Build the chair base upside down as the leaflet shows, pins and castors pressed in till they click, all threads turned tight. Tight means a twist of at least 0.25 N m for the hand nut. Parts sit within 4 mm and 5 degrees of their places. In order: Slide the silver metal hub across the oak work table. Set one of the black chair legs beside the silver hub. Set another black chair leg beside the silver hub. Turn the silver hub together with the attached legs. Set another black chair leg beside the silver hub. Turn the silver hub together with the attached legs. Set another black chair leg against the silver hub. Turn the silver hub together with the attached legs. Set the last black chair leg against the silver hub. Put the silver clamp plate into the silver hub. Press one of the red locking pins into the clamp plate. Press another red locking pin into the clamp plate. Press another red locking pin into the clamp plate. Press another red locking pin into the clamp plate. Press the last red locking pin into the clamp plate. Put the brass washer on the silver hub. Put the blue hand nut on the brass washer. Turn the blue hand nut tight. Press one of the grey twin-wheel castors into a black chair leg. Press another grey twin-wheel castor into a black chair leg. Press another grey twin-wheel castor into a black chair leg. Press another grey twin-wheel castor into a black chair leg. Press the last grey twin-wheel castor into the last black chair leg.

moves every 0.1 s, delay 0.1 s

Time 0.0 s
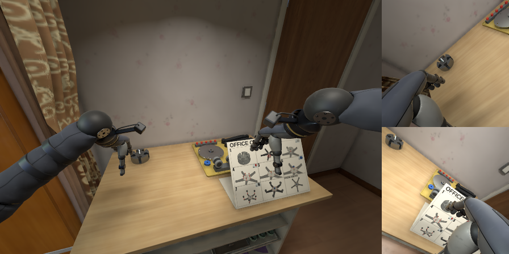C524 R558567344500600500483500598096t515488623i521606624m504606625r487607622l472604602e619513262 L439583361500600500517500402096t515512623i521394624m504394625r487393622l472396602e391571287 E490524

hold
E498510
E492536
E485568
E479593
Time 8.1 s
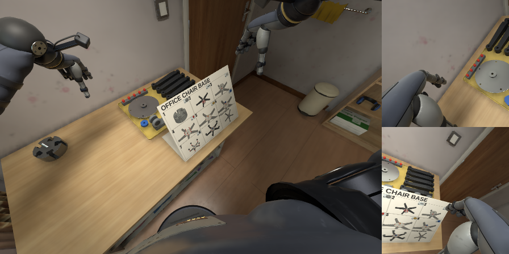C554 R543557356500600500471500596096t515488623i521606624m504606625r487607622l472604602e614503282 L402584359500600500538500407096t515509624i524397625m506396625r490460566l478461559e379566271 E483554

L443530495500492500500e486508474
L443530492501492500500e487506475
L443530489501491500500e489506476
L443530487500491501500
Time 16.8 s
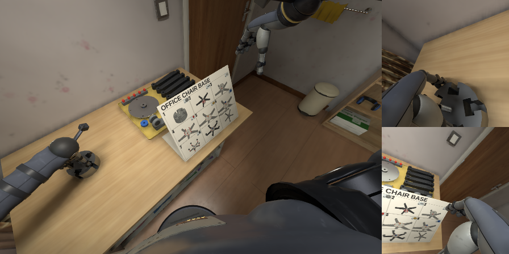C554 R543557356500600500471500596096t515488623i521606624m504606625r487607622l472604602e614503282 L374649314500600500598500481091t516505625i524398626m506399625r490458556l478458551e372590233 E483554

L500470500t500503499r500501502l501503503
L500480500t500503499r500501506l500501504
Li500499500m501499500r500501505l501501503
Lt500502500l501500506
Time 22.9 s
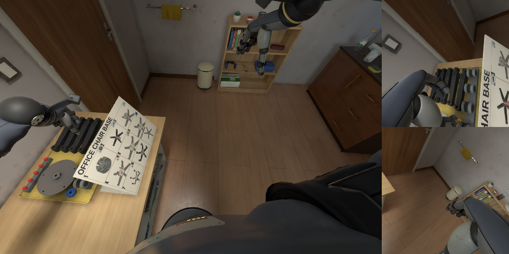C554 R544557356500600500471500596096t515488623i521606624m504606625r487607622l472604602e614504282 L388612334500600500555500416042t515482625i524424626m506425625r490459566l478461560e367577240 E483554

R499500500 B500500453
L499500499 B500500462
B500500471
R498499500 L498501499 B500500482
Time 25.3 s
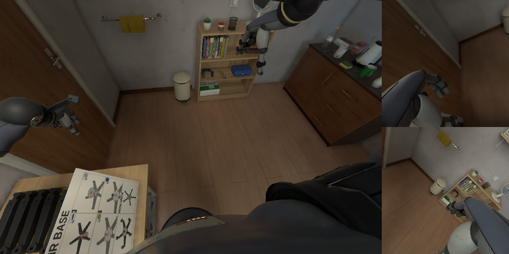C554 R543557356500600500471500596096t515488623i521606624m504606625r487607622l472604602e614503281 L387613333500600500555500416042t515482625i524424626m506425625r490459566l478461560e368576238 E483554

hold
hold
hold
hold
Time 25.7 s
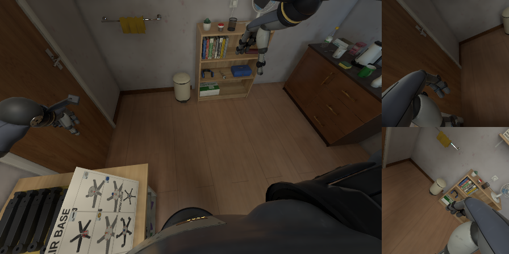C554 R543557356500600500471500596096t515488623i521606624m504606625r487607622l472604602e614503282 L387612333500600500555500416042t515482625i524424626m506425625r490459566l478461560e367576239 E483554

hold
hold
hold
E505500
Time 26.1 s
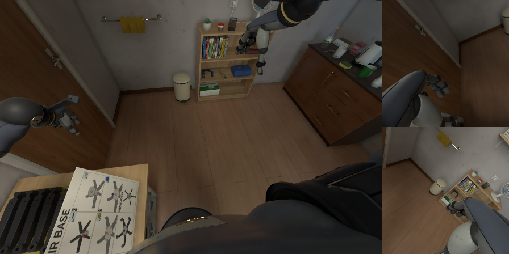C554 R543557356500600500471500596096t515488623i521606624m504606625r487607622l472604602e614503282 L387612333500600500555501416042t515482625i524424626m506425625r490459566l478461560e367576239 E483554

E522499
E550497
E581494
E611492
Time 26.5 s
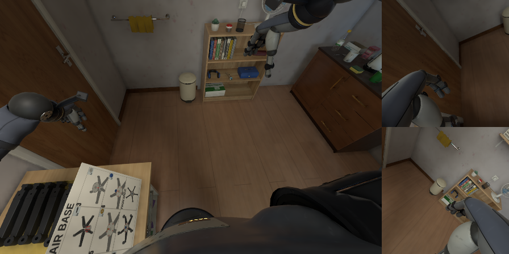C554 R557557350500600500482500598096t515488623i521606624m504606625r487607622l472604602e619503268 L400612346500600500544500410042t515482625i524424626m506425625r490459566l478461560e369576254 E489554

E635490
E653489
E662488
E662489
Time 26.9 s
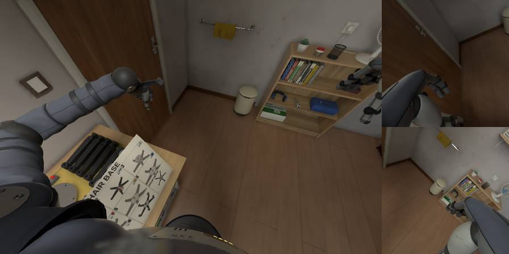C552 R605558308500600500530500595096t515488623i521606624m504606625r487607622l472604602e621504208 L463613379500600500497500400042t515482625i524424626m506425625r490459566l478461560e393577313 E517552

E653489
E635490
E610492
E579494
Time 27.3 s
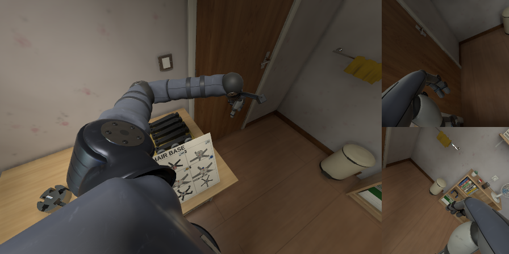C549 R628558226500600500583500556096t515488623i521606624m504606625r487607622l472604602e578505137 L561614369500600500436500423042t515482625i524424626m506425625r490459566l478461560e465578360 E556549

E546497
hold
hold
hold
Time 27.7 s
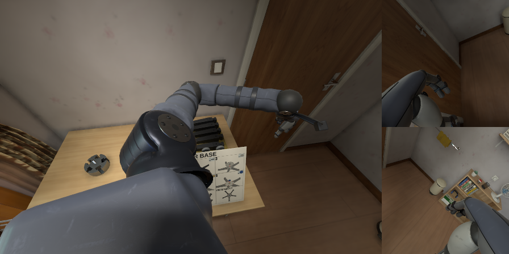C548 R622559192500600500595500532096t515488623i521606624m504606625r487607622l472604602e550505119 L595614347500600500418500443042t515482625i524424626m506425625r490459566l478461560e501578365 E571548

hold
hold
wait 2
Le501511496
Le501521492
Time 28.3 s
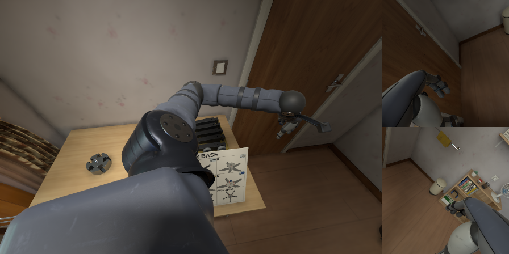C548 R621559191500600500595500531096t515488623i521606624m504606625r487607622l472604602e549505119 L596614346500600500417501444042t515482625i524424626m506425625r490459566l478461560e502578365 E572548

Le502526489
Le503526487
Le504527485
Le505528483
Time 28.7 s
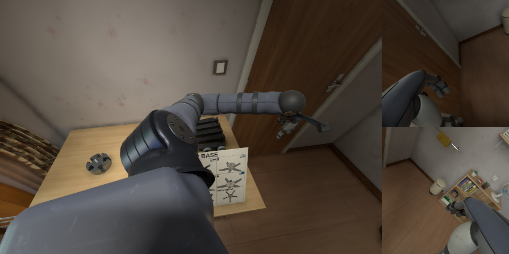C548 R621559191500600500595500531096t515488623i521606624m504606625r487607622l472604602e549505119 L596614346500600500417500444042t515482625i524424626m506425625r490459566l478461560e503591359 E572548

Le506527482
Le505519487
hold
hold
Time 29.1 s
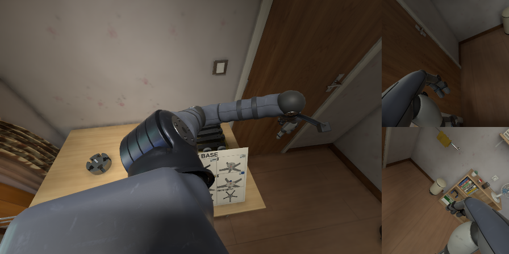C548 R621559191500600500595500531096t515488623i521606624m504606625r487607622l472604602e549505119 L596614347501600500417500444042t515482625i524424626m506425625r490459566l478461560e504598354 E572548

hold
L490506512500497500500
L479513525500493500500
L469519536499490499500
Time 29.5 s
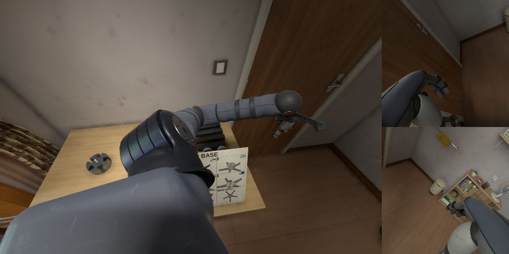C548 R621559191500600500595500531096t515488623i521606624m504606625r487607622l472604602e549505119 L593616350500600500419500441042t515482625i524424626m506425625r490459566l478461560e502599354 E572548

L464522542499487499500
L462523545499485499500
L462523545499485499500
L462524545499484499500
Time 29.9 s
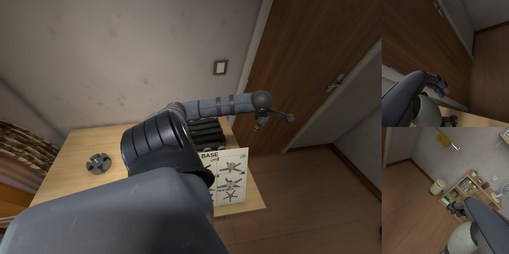C548 R621558191500600500595500531096t515488623i521606624m504606625r487607622l472604602e549505118 L577626370502600498434500425042t515482625i524424626m506425625r490459566l478461560e480595358 E572548

L462524545499483499500
L462524545499482499500
L462524545500482499500
L462524545500482499500
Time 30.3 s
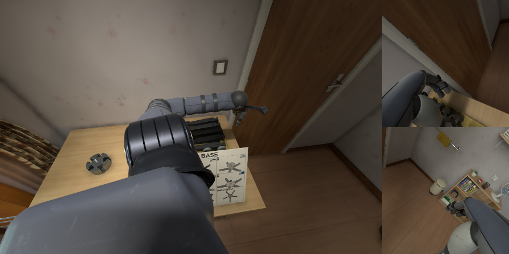C548 R621559191500600500595500531096t515488623i521606624m504606625r487607622l472604602e549505119 L562635387504600497453500412042t515482625i524424626m506425625r490459566l478461560e469593358 E572548

L463524545500482499500
L463523545500482499500
L462523545500482499500
L462524544500483499500e494504495
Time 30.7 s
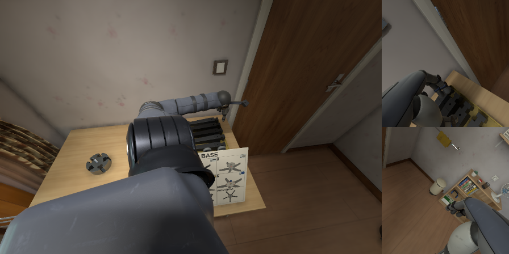C548 R621559191500600500595500531096t515488623i521606624m504606625r487607622l472604602e549505119 L544647409507600498481500402042t515482625i524424626m506425625r490459566l478461560e461594354 E572548

L462525544500484499500e498504496
L463527543501485499500e504506497
L466531541501485499500e509509497
L471535535501487499500
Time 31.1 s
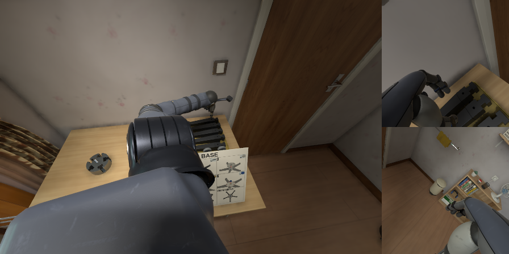C548 R621559191500600500595500531096t515488623i521606624m504606625r487607622l472604602e549505119 L531657425509600500501500400042t515482625i524424626m506425625r490459566l478461560e461596353 E572548

L478536527501490499500
L487533516501494499500
L495527507500497500500
L499516501
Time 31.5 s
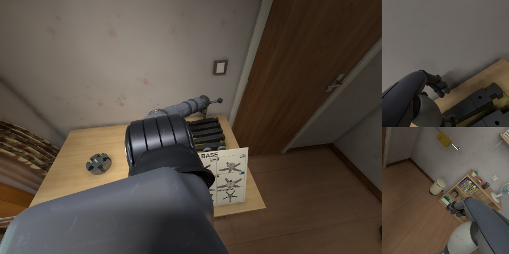C548 R621559191500600500595500531096t515488623i521606624m504606625r487607622l472604602e549505118 L522671436511599501513499401042t515482625i524424626m506425625r490459566l478461560e468601352 E572548

L501505500501500500500
hold
hold
L498513500
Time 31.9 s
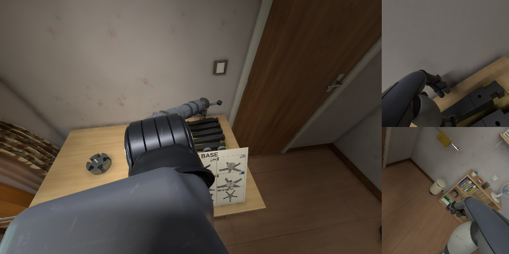C548 R621559191500600500595500531096t515488623i521606624m504606625r487607622l472604602e549505119 L522674436510599501514500401042t515482625i524424626m506425625r490459566l478461560e470602351 E572548

L496525500
L498527500
L500520500
L500511500
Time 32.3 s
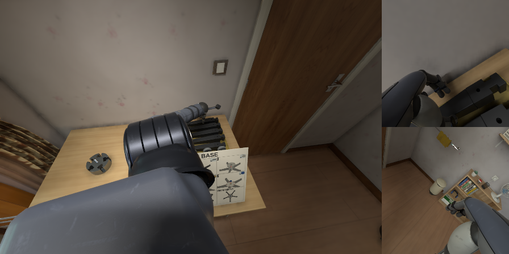C548 R621559191500600500595500531096t515488623i521606624m504606625r487607622l472604602e549505119 L521683436510599501514500401042t515482625i524424626m506425625r490459566l478461560e474605350 E572548

hold
hold
hold
L500500500
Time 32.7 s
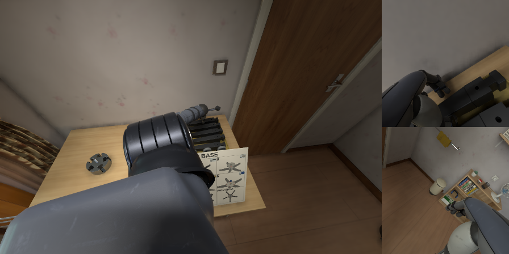C548 R621559191500600500595500531096t515488623i521606624m504606625r487607622l472604602e549505119 L521685436510599501514500401042t515482625i524424626m506425625r490459566l478461560e476606350 E572548

Lt500491500i500509500m500508500
L500500498t500495499i499503499m500502499
L500500497t501482496i499508498m500507498r500500498l501500498
L500500498t503470490i498512496m499511495r500500497l501500497
L500500499t504463485i498517495m499516494
